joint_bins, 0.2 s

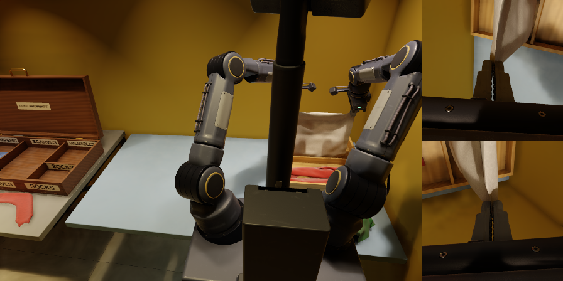R joints 7 28 1 86 -38 43 -79, 592 -343 1059, 40 -15 -90, 91 5 40, 2. L joints -30 53 8 68 -44 57 -37, 596 -69 1058, 41 -1 -91, -91 1 -41, 2. Torso joints 565. Base. Camera -484 46 1634, 81 17 -56, 16 -99 -7

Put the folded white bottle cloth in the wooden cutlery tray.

128 133 125 130 124 121 133 6 129 132 126 130 126 122 130 11 128 128 128 128
